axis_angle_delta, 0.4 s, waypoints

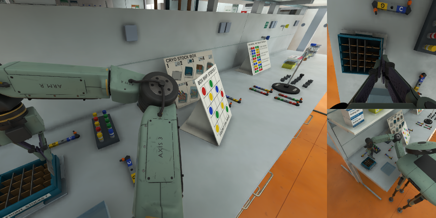R 600 221 111, 1 -1 -100, 36 -93 1, 1. Base. Camera 238 -32 452, 76 -30 -57, -36 -93 0

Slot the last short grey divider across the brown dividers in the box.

position: -1.9 2.7 -1.2; rotation: 0.10 0.07 -0.99 6.1; gripper: 0.0
base: 0.0 0.0 0.0
